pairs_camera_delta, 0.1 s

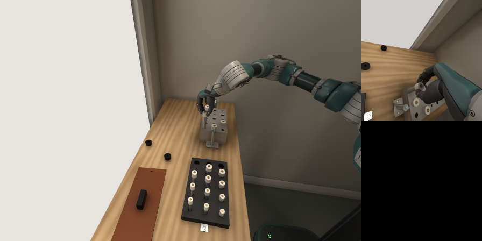R 107 -37 744, 2 81 59, -62 -45 64, 15, tips 15 32 124, 24 61 125, 6 62 125, -10 42 56, -22 41 51. Base. Camera 1439, -1 -81 -59

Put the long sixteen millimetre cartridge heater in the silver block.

position x=+11 y=-31 z=+29 rotation rx=+0.0 ry=+2.0 rz=+1.4 grip=-15 thumb thumb_x=+2 thumb_y=+16 thumb_z=-5 index index_x=-1 index_y=-8 index_z=-3 middle middle_x=+0 middle_y=-8 middle_z=-3 ring ring_x=+0 ring_y=+1 ring_z=-1 little little_x=+0 little_y=+1 little_z=-1
